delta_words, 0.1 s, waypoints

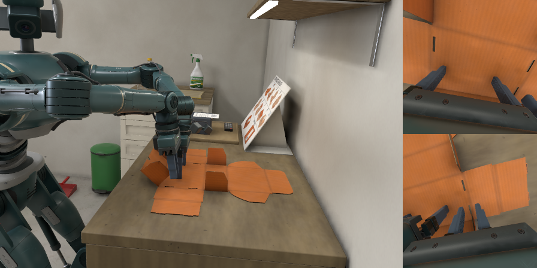R -57 397 951, 16 99 -1, -8 0 -100, 25. L -44 435 1078, 2 100 0, -6 0 -100, 106. Base. Camera 449, 2 28 96, 100 -5 0

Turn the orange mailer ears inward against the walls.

R right 10 up 20 tipaway 0 L left 3 down 14 away 1 cw 1 open 1 B500500500
